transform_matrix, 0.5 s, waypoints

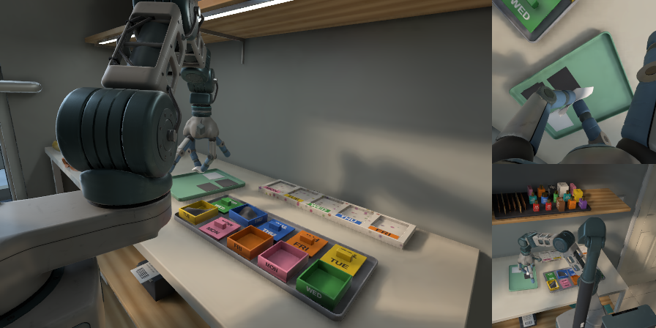R 563 279 857, 1 1 -100, -14 99 0, 0, tips 0 -9 157, 126 0 136, 0 11 158, -125 0 137. Base. Camera 94 -367 1102, 69 66 -28, 70 -71 5
matrix: -0.990 -0.140 0.006 0.563 -0.140 0.990 0.006 0.279 -0.006 0.005 -1.000 0.857; gripper: 0.000; thumb: 0.000 -0.009 0.157; index: 0.126 0.000 0.136; middle: 0.000 0.011 0.158; ring: -0.125 0.000 0.137
base: 0.000 0.000 0.000

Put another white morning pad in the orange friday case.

matrix: -0.947 0.320 0.000 0.501 0.320 0.947 0.000 0.101 0.000 0.000 -1.000 0.863; thumb: 0.000 -0.008 0.157; middle: 0.000 0.008 0.156; ring: -0.126 0.000 0.135
